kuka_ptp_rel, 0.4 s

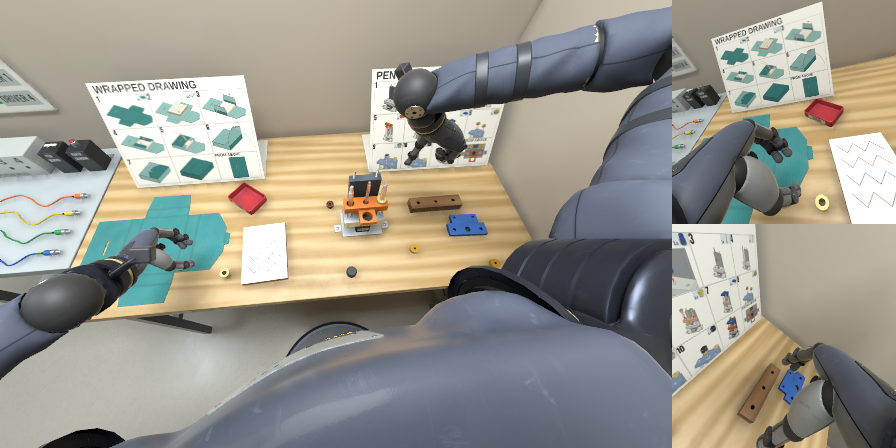R joints 117 60 -133 119 -106 100 -23, 430 -396 207, 7 -2 -100, -17 -98 1, 93, tips 15 -7 124, 24 101 125, 6 101 125, -10 40 66, -21 39 59. L joints 44 76 -73 137 24 -51 90, 423 212 146, 9 -34 -94, -99 -9 -6, 35, tips 15 -22 124, 24 -72 125, 6 -72 125, -10 -40 67, -21 -39 59. Torso joints 748. Base. Head -21 61. Camera 111 -24 642, 46 -18 -87, -36 -93 0

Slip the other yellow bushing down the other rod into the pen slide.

R: PTP_REL {A1 -12.15, A2 -0.13, A3 2.77, A4 -12.48, A5 -0.57, A6 -5.17, A7 -1.06}
R: GRIP(92.9)
L: PTP_REL {A1 -12.89, A2 -6.98, A3 -3.07, A4 -6.05, A5 -23.40, A6 4.13, A7 14.32}
L: GRIP(36.1)
